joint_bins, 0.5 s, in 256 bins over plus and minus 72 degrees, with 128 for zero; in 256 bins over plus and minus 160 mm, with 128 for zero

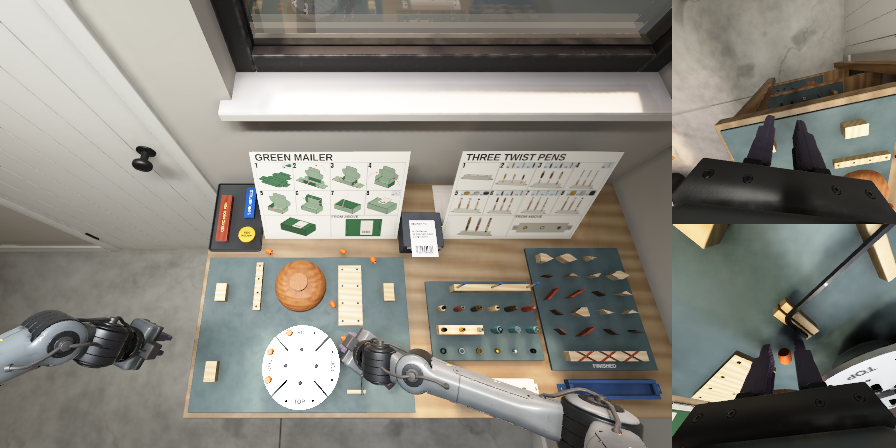R joints 8 32 -77 97 -8 -49 35, 223 -35 887, 21 28 -94, -80 59 0, 29. L joints 25 82 -80 113 -39 -25 -6, 219 431 991, 0 0 -100, 92 -40 0, 27. Torso joints 785. Base. Head 0 69. Camera 216 0 1812, 36 0 -93, 0 -100 0

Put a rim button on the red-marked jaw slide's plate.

128 128 128 127 128 129 128 0 128 128 128 128 128 128 128 72 128 128 128 128 128 128
